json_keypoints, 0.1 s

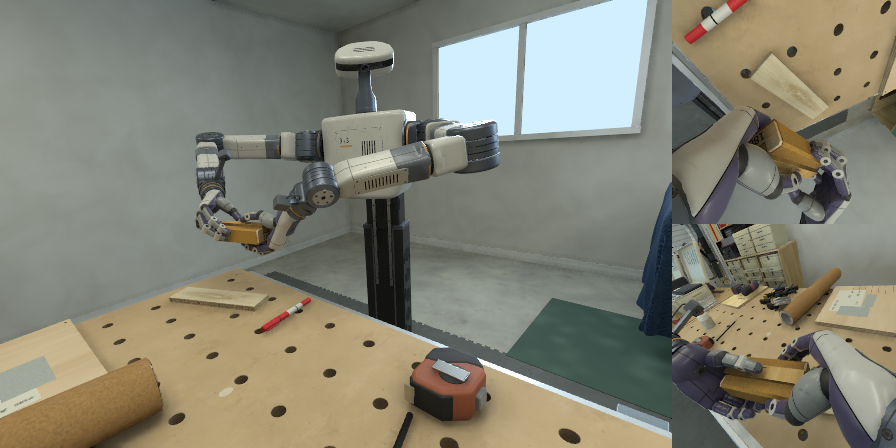R 570 -140 163, 0 79 -61, 100 1 1, 50, tips 15 15 124, 23 80 126, 6 80 125, -10 43 56, -22 42 51. L 570 -105 159, 1 -100 1, -1 1 100, 39, tips 15 -19 124, 21 -72 126, 4 -73 126, -13 -72 122, -28 -72 109. Base. Camera 1129 419 338, -86 -45 -23, -45 89 -8
{"right": {"points": [570.6, -234.3, 236.8, 535.2, -140.0, 162.8, 605.2, -139.0, 163.7], "thumb": [15.1, 15.2, 124.5], "index": [23.4, 80.2, 125.6], "middle": [6.0, 80.2, 125.0], "ring": [-10.1, 43.1, 55.9], "little": [-21.8, 41.9, 50.5]}, "left": {"points": [569.1, 15.5, 157.8, 569.4, -104.2, 188.6, 570.0, -104.8, 129.8], "thumb": [14.9, -18.9, 124.4], "index": [20.8, -72.2, 125.8], "middle": [4.2, -73.2, 125.6], "ring": [-12.6, -72.1, 121.8], "little": [-27.7, -72.3, 108.9]}, "base": [0.0, 0.0, 0.000]}

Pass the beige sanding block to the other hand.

{"right": {"points": [570.3, -234.6, 237.1, 542.4, -140.1, 163.3, 597.5, -139.3, 164.0], "thumb": [18.9, 58.2, 110.0], "index": [21.7, 57.2, 121.3], "middle": [4.7, 58.0, 117.9], "ring": [-10.2, 43.4, 55.7], "little": [-21.4, 41.9, 50.5]}, "left": {"points": [568.8, 15.4, 158.0, 569.1, -104.3, 186.9, 569.6, -104.9, 131.6], "thumb": [15.1, -17.6, 124.7], "index": [20.8, -67.9, 125.4], "middle": [4.2, -67.6, 125.5], "ring": [-12.6, -66.7, 121.8], "little": [-27.7, -67.2, 108.9]}}
